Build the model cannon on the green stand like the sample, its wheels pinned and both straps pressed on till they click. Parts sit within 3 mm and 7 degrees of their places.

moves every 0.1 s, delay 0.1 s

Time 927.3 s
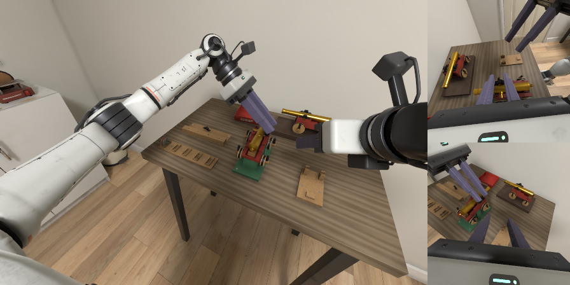C540 R558567324504568573600500495050e615509231 L541571348566568467456500410026e449552320 E522539

L479494520500485500500
L476500522500482500500
L476505521500481500500
L477509521500481499500
L477512521500482499500
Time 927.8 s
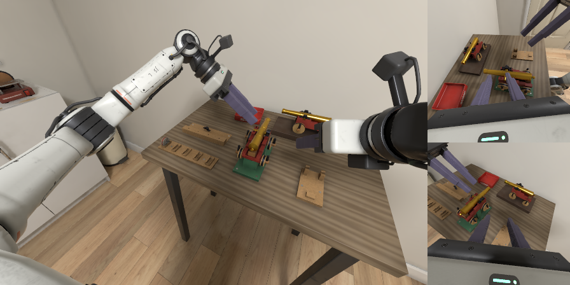C540 R558567324504568573600500495050e615509231 L530570359572568489485500401040e433554319 E522539

L477514521500482500500
L477514521500482500500
L477514521500482500500
L476514521500482500500e478509490
L476514520500482500500
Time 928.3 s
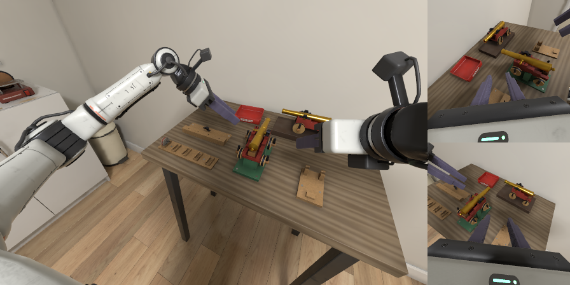C540 R558567324504568573600500495050e615509231 L517577371572568515520500402040e417559315 E522539

L475514520500481500500
L475514520500481500500
L475514521500482500500
L475514521500482500500
L476514519500482500500
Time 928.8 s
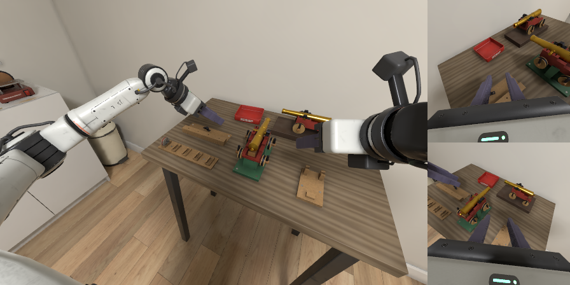C540 R558567324504568573600500495050e615509231 L503585382562568539553500415040e407562309 E522539

L482513514500487500500
L488511509500491500500
L494506504
hold
hold
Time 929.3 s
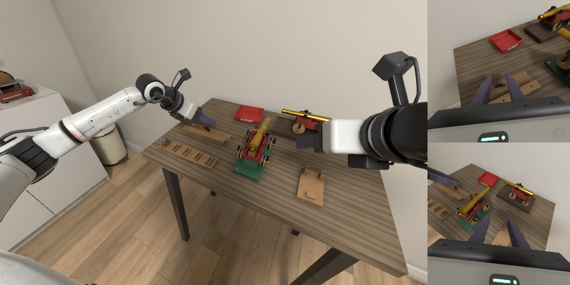C540 R558567324504568573600500495050e615509231 L496590388554567550568500426040e404564307 E522539

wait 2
L500506501500500500488
L499512501
L499514500
L499511500
L500506500
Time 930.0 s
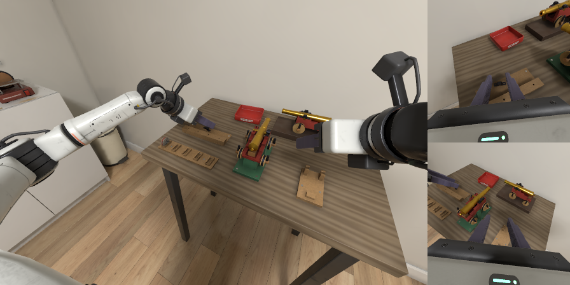C540 R558567324504568573600500495050e615509231 L495594388554568550568500426030e403565306 E522539

hold
hold
L500500500500501501472
hold
L500500500500500500500
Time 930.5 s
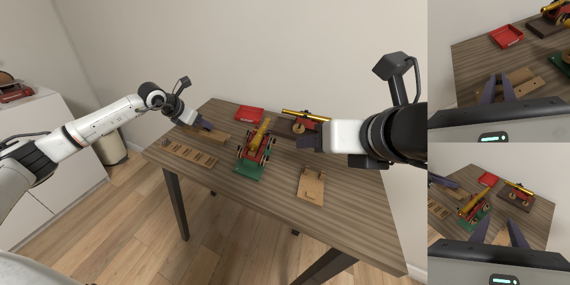C540 R558567324504568573600500495050e615509231 L495596388554568550567500426014e403565306 E522539

hold
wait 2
L504493496500504500500
L510486492500508500500
L516483488500513500500
L519483484499517500500
